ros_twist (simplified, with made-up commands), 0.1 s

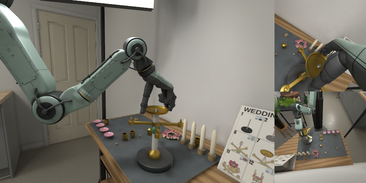R 600 -209 1106, 0 3 -100, 99 -10 0, 112, tips 19 -9 149, 31 122 150, 8 121 150, -13 48 79. Base. Camera 211 -643 1277, 55 82 -18, 83 -55 3

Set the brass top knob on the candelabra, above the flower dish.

twist: {linear: {x: 0.005, y: 0.022, z: 0.060}, angular: {x: 0.00, y: 0.00, z: 0.00}}
gripper: {position: 0.109}
thumb: {thumb_x: 0.000, thumb_y: 0.021, thumb_z: -0.005}
index: {index_x: 0.000, index_y: 0.000, index_z: 0.000}
middle: {middle_x: 0.001, middle_y: -0.019, middle_z: 0.000}
ring: {ring_x: 0.000, ring_y: 0.000, ring_z: 0.000}
cmd_vel: {linear: {x: 0.000, y: 0.000}, angular: {z: 0.00}}
